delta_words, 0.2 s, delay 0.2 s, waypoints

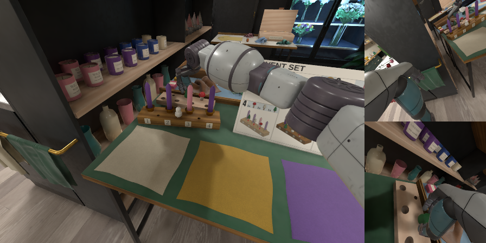R 22 388 771, 16 98 9, -49 0 87, 39, tips 21 28 153, 30 88 155, 6 88 154. L -582 293 186, 0 100 0, -7 0 -100, 119, tips 21 13 152, 30 -130 154, 6 -130 154. Base. Head 4 37. Camera 447, 0 60 80, 100 0 0

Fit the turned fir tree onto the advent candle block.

R right 0 ccw 1 close 27t500515500i500489500m500484500 L right 0 B500500500 E500500
